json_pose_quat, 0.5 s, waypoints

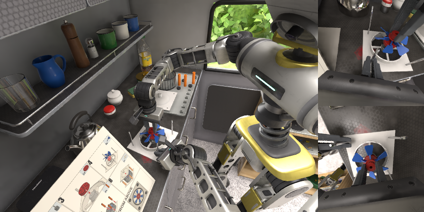R 423 -171 942, 0 0 -100, 85 -53 0, 25. L 414 -75 898, 48 -60 -64, -78 -63 0, 5. Base. Camera 441 306 1491, -10 -74 -66, -98 20 -8
{"right": {"position": [0.423, -0.171, 0.942], "rotation": [0.001, -0.875, -0.484, 0.000], "gripper": 0.025}, "left": {"position": [0.414, -0.075, 0.898], "rotation": [0.183, 0.818, -0.392, 0.381], "gripper": 0.005}, "base": [0.000, 0.000, 0.000]}

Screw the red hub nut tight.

{"right": {"rotation": [0.002, -0.998, 0.070, 0.000], "gripper": 0.000}, "left": {"rotation": [0.183, 0.819, -0.391, 0.379], "gripper": 0.000}}
